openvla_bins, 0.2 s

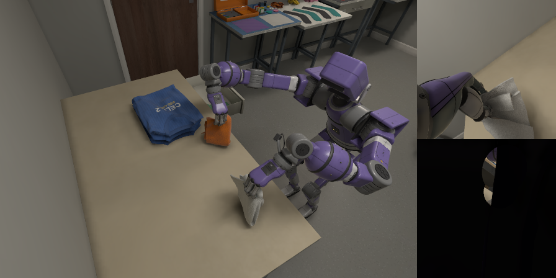R 52 -84 1101, -4 65 76, 36 72 -59, 7, tips 17 37 124, 21 61 126, 4 58 125, -13 53 122. L 156 176 844, -15 73 67, 87 -23 45, 8, tips 16 -38 123, 21 -62 124, 4 -61 125, -13 -58 122. Base. Camera 1697, 2 -69 -73

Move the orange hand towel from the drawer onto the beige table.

136 141 126 129 131 132 0 128 128 128 128 128 128 128 128 128 128 128 128 125 135 132 128 129 127 0 128 128 128 128 128 128 128 128 128 128 128 128 128 128 128
